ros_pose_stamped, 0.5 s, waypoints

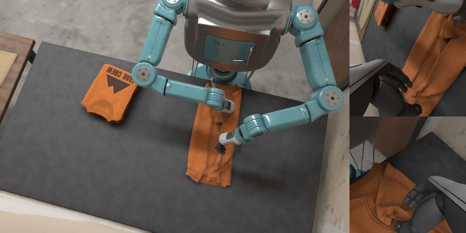R 336 10 57, -11 -35 -93, -8 94 -34, 39, tips 15 20 124, 21 74 126, 4 74 125. L 531 84 121, 35 25 -90, 1 96 26, 38, tips 15 -20 124, 21 -73 125, 4 -73 126. Base. Camera 876 -43 1528, -30 -8 -95, -21 98 -2
right_pose: {position: {x: 0.3358, y: 0.0098, z: 0.0567}, orientation: {x: 0.030, y: -0.982, z: 0.177, w: 0.063}}
right_gripper: {position: 0.0387}
right_thumb: {thumb_x: 0.0148, thumb_y: 0.0200, thumb_z: 0.1241}
right_index: {index_x: 0.0207, index_y: 0.0739, index_z: 0.1256}
right_middle: {middle_x: 0.0041, middle_y: 0.0736, middle_z: 0.1251}
left_pose: {position: {x: 0.5314, y: 0.0840, z: 0.1208}, orientation: {x: 0.026, y: 0.976, z: 0.131, w: 0.174}}
left_gripper: {position: 0.0382}
left_thumb: {thumb_x: 0.0149, thumb_y: -0.0200, thumb_z: 0.1245}
left_index: {index_x: 0.0214, index_y: -0.0730, index_z: 0.1252}
left_middle: {middle_x: 0.0041, middle_y: -0.0733, middle_z: 0.1256}
base: {forward: 0.0000, left: 0.0000, turn_left: 0.000}

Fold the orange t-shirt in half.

right_pose: {position: {x: 0.3300, y: -0.0318, z: 0.0433}, orientation: {x: 0.030, y: -0.982, z: 0.176, w: 0.063}}
right_gripper: {position: 0.0386}
right_thumb: {thumb_x: 0.0149, thumb_y: 0.0198, thumb_z: 0.1242}
right_index: {index_x: 0.0207, index_y: 0.0739, index_z: 0.1255}
right_middle: {middle_x: 0.0041, middle_y: 0.0740, middle_z: 0.1251}
left_pose: {position: {x: 0.5313, y: 0.0842, z: 0.1210}, orientation: {x: 0.026, y: 0.976, z: 0.131, w: 0.175}}
left_gripper: {position: 0.0385}
left_thumb: {thumb_x: 0.0151, thumb_y: -0.0198, thumb_z: 0.1245}
left_index: {index_x: 0.0214, index_y: -0.0731, index_z: 0.1251}
left_middle: {middle_x: 0.0042, middle_y: -0.0731, middle_z: 0.1256}
base: {forward: -0.0002, left: 0.0000, turn_left: 0.000}
